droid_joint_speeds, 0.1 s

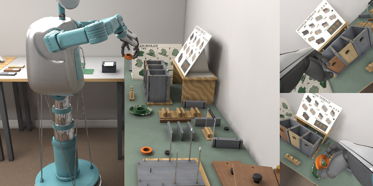R joints 113 40 -94 121 79 -74 90, 437 -83 350, -13 24 -96, 99 -1 -13, 48, tips 15 14 124, 24 77 125, 7 77 125. L joints 69 70 -53 125 62 -82 50, 459 308 302, 0 0 -100, -100 0 0, 22, tips 15 -28 125, 21 -65 126, 4 -65 126. Torso joints 381. Base. Camera 420 -1833 788, 4 93 -36, 100 -4 2

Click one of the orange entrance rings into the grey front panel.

[0.07, -0.40, 0.27, -0.38, 0.26, 0.03, -0.19, 0.65, 0.000, 0.000, 0.000, 0.000, 0.000, 0.000, 0.000, 0.000, 0.000, 0.00, -0.01, 0.00, 0.00, 0.00, -0.01, 0.00, 0.77, 0.000, 0.000, 0.000, 0.000, 0.000, 0.000, 0.000, 0.000, 0.000, 0.000, 0.000, 0.000, 0.00]
